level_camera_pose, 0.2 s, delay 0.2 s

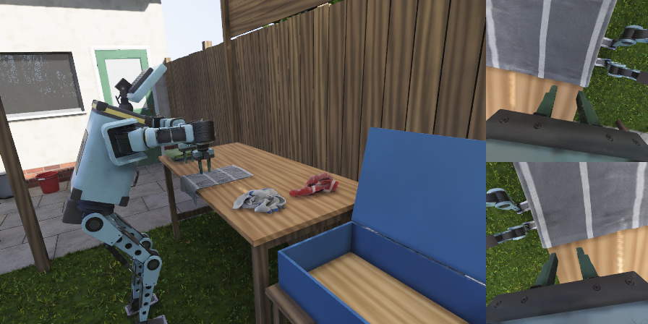R -244 472 1492, 0 100 0, 88 0 48, 37. L -377 471 1720, 0 100 0, -88 0 -48, 38. Base. Camera 776, -2 28 96, 100 6 0
R439618623500600500588500548037 L406618680500600500412500452038 B500500500

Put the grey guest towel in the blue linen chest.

R437630624 L406630679500600500412500452038
